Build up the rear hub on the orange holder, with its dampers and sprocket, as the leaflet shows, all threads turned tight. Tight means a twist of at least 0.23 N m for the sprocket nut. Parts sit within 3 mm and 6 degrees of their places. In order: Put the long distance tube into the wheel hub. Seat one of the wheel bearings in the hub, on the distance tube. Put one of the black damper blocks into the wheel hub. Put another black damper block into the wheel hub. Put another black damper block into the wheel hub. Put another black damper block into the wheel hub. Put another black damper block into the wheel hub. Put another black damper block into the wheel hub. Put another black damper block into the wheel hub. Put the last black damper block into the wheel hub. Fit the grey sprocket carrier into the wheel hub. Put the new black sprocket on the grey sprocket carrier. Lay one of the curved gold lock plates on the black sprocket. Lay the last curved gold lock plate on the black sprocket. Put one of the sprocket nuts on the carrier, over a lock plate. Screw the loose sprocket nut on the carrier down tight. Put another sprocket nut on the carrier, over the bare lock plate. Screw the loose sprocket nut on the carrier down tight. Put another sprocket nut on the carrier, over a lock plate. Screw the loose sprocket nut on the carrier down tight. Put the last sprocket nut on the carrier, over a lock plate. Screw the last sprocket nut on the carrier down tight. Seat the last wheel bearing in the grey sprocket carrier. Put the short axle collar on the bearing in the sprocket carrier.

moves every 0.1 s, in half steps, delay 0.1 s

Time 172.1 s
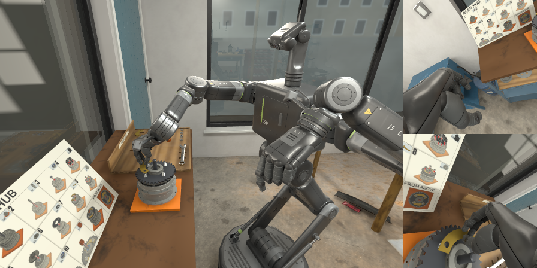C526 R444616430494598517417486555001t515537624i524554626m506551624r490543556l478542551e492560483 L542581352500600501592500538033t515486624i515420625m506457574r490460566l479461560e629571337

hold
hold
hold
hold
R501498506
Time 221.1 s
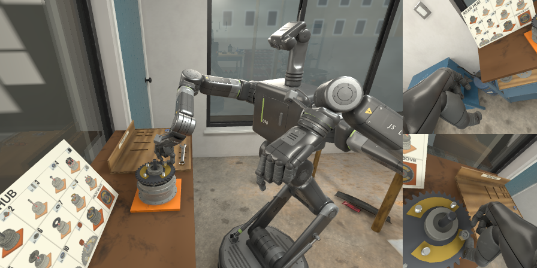C526 R462625439501600500425500566011t510529606i518565607m506543574r490540566l478539559e487556497 L542580352499600500592500538033t515486624i515420625m506457574r490460566l479461560e629571337

R512498462t510500500e512496465
R529502481
R536498509t500500499
R536498527t498500500
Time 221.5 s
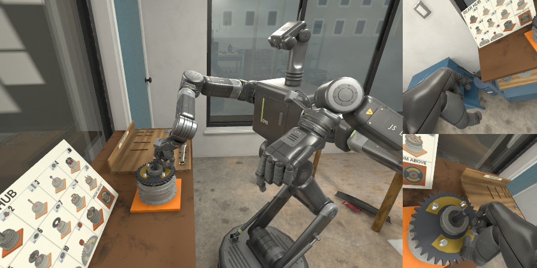C526 R465625433500600500425500567013t519528606i517569608m506543574r490540566l478539559e488556493 L542581351500600501592500538033t515486624i515420625m506457574r490460566l479461560e629570337

R523498538i500494499
R502498539
R478498531
R464498518i500501500
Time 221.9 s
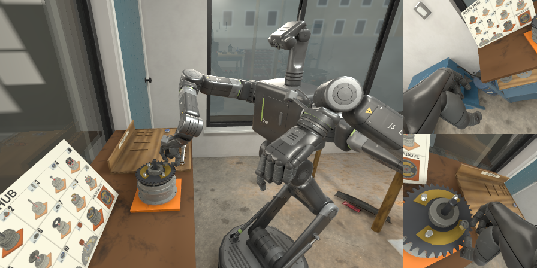C526 R467625440500600499425500566011t517528606i518565608m506543574r490540566l478539559e487555500 L542581352499600501592500538033t515486624i515420625m506457574r490460566l479461560e630570337

R462500497i500501500
R470500479
R487498466
R498498461t507500500
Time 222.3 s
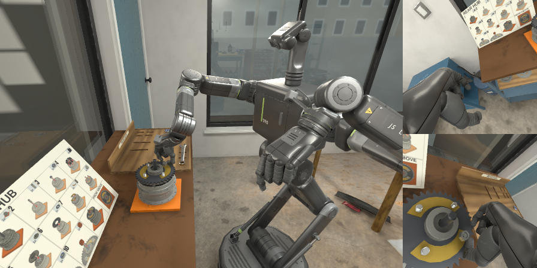C526 R462625439501600500425500566011t510529606i518565608m506543574r490540566l478539559e487557497 L543580352499600500592500538033t515486624i515420625m506457574r490460566l479461560e630570337

R513498464t510500500e512496465
R529502481t506501499
R535498507t501500500
R535498525t498500500
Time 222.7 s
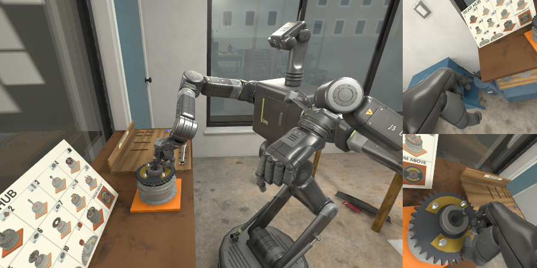C526 R465625433500600500425500566013t520528606i517569609m506543574r490540566l478539559e488556493 L542581351500600501592500538033t515486624i515420625m506457574r490460566l479461560e629571337

R522498538i500494498
R504498538
R479498530
R464500518i500500501
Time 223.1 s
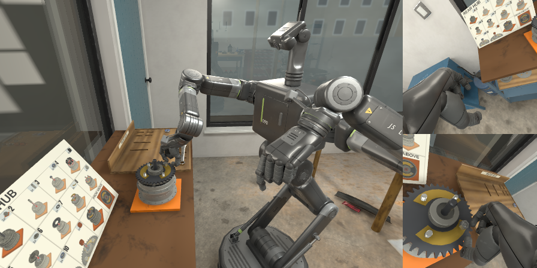C526 R467625440500600499425500566011t517528606i518565607m506543574r490540566l478539559e487555499 L542581352499600501592500538033t515486624i515420625m506457574r490460566l479461560e629571337

R463500498i500501500
R470498479
R487498466t502501500
R498498461t507500500
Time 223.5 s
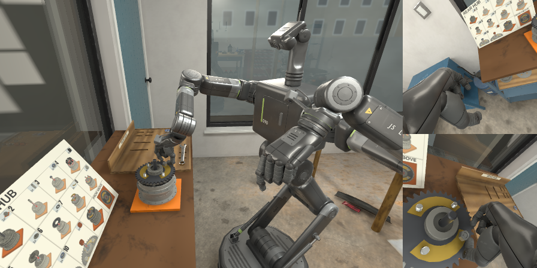C526 R462625439501600500425500566011t510528606i518565607m506543574r490540566l478539559e487557497 L542581352499600501592500538033t515486624i515420625m506457574r490460566l479461560e629571337

R512498465t510501499e512496465
R527500482t506501499
R535498507t501500500
R535498525t498500500i500498500
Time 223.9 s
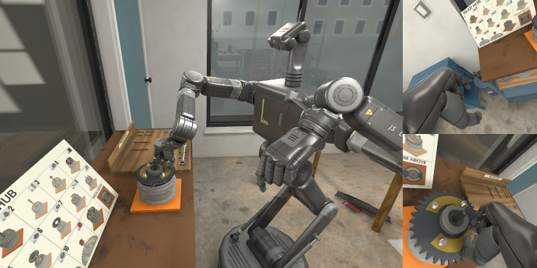C526 R465625433500600500425500566013t520529606i517569608m506543574r490540566l478539559e488556493 L542581351500600501592500538033t515486624i515420625m506457574r490460566l479461560e629571337

R523498538i500495499
R504498538i500494499
R479498530i500498499
R463500516
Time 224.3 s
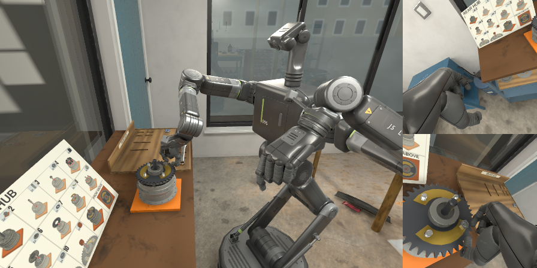C526 R467625440500600499425500566011t517529606i518565608m506543574r490540566l478539559e487555499 L542581352499600501592500538033t515486624i515420625m506457574r490460566l479461560e629571337

R462500497i500501500
R470498481
R486498467
R497498459t507500501
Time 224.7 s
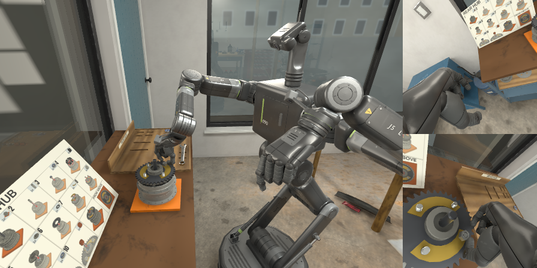C526 R462625439501600500425500566011t510529606i518565608m506543574r490540566l478539559e487557497 L542580352499600501592500538033t515486624i515420625m506457574r490460566l479461560e629571337

R512498462e512496465
R527502482t507500500
R535500507t501500500
R535500525t499500500
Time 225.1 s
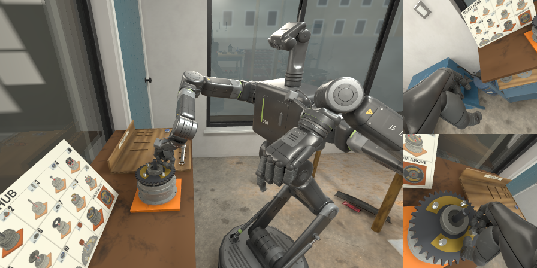C526 R465625433500600500425500566013t519528607i517569609m506543574r490540566l478539559e488556493 L542581351500600501592500538033t515486624i515420625m506457574r490460566l479461560e629571337

R523496538i500495499
R504496538i501494499
R479498530i500498499
R466500517
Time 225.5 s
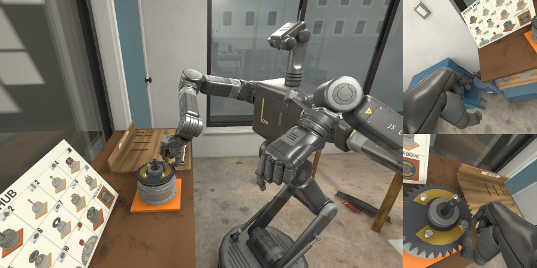C526 R467625440500600499425500566011t518528607i518564608m506543574r490540566l478539559e487555499 L542581352499600501592500538033t515486624i515420625m506457574r490460566l479461560e629571337

R463500498i500501500
R470500479
R486498467
R497498459
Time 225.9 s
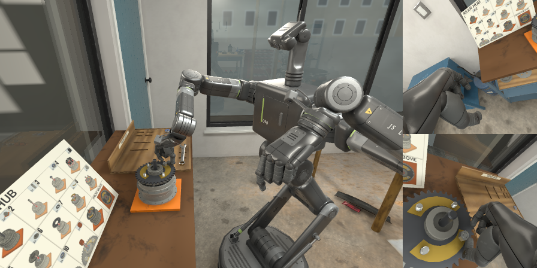C526 R462625439501600500425500566011t510528607i518565608m506543574r490540566l478539559e487557497 L543580352499600501592500538033t515486624i515420625m506457574r490460566l479461560e629571337

R512498465t510501499e511498468
R527502482t506501498e508492480
R533500508t501500499
R535498525t499500500
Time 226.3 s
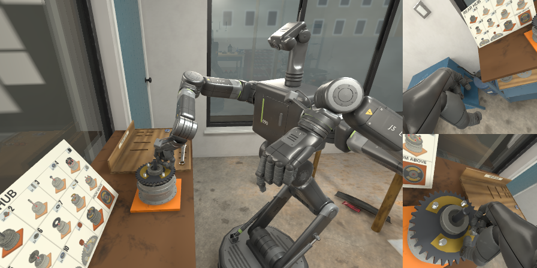C526 R464625433500600500425500566012t520529606i518568609m506543574r490540566l478539559e488556493 L542581351500600501592500538033t515486624i515420625m506457574r490460566l479461560e629571337

R529498535t498500501
R516496532i500495499
R504498521
Ri500499500
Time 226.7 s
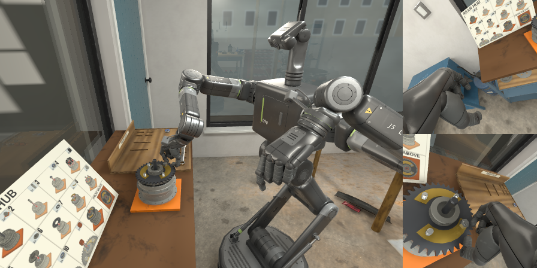C526 R469625439500600499425500566011t518529607i518565608m506543574r490540566l478539559e487555497 L542581352499600501592500538033t515486624i515420625m506457574r490460566l479461560e630570337

Ri500501500
hold
hold
R480498510
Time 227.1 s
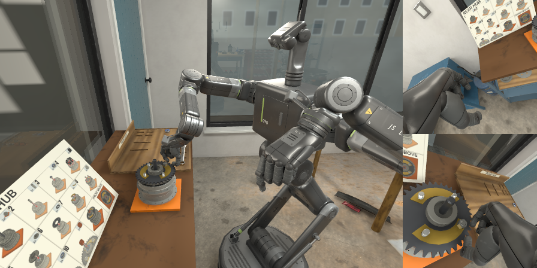C526 R469626439500600500425500566011t518529607i518565608m506543574r490540566l478539559e487555498 L542581352500600501592500538033t515486624i515420625m506457574r490460566l479461560e629571337

R457498513
R452498502
R466498481
R485498465
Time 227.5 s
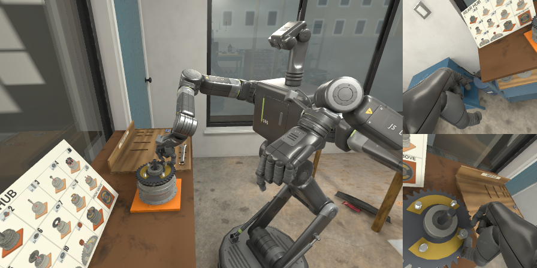C526 R462626440501600500425500566011t513529607i518566608m506543574r490540566l478539559e487556498 L542581352499600501592500538033t515486624i515420625m506457574r490460566l479461560e629571337

R496498457t507500500
R511498463t510500499
R528502484t505500499e507494483
R536500509t501500500
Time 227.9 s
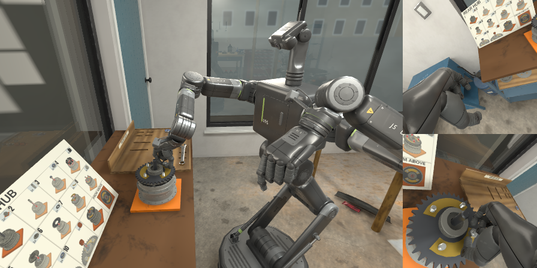C526 R463626433500600500425500566012t518528606i517567608m506543574r490540566l478539559e488557493 L542581351500600501592500538033t515486624i515420625m506457574r490460566l479461560e629571337

R536498527t499500500i500498499
R522496536t498500500i500495499
R504496538i500494499
R479498529
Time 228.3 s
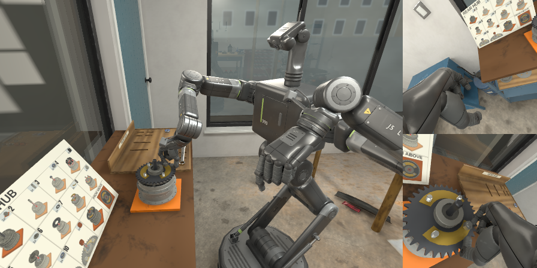C526 R468625438500600499425500566012t518528606i517566608m506543574r490540566l478539559e487555498 L542581352499600501592500538033t515486624i515420625m506457574r490460566l479461560e629571337

R464500518i500501500
R463500498i500501500
R470498481
R484498468
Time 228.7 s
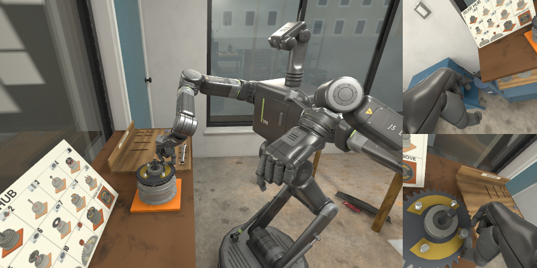C526 R463626440501600500425501566012t513527607i518565608m506543574r490540566l478539559e487557498 L542581352500600501592500538033t515486624i515420625m506457574r490460566l479461560e629571337

R496498462t506502499
R512500471t506502498
R530500485t502501499e508492480
R538498508t499500500
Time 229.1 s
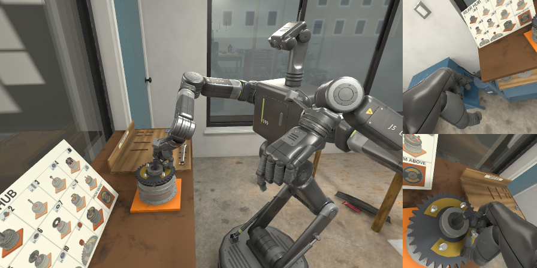C526 R463626433500600500425500567011t519529606i517566608m506543574r490540566l478539559e488557493 L542581351500600501592500538033t515486624i515420625m506457574r490460566l479461560e629571337

R537496524
R522498536
R503498537i500495498
R479498530i500497499
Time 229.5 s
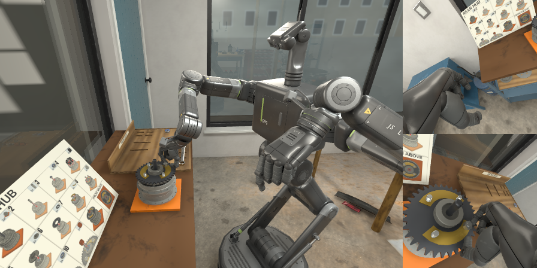C526 R468626438500600499425500566011t517529606i517566608m506543574r490540566l478539559e487556498 L542581352500600501592500538033t515486624i515420625m506457574r490460566l479461560e630571337

R464498518i500499500
R463498498i500501500
R468498480
R485498465t503500500
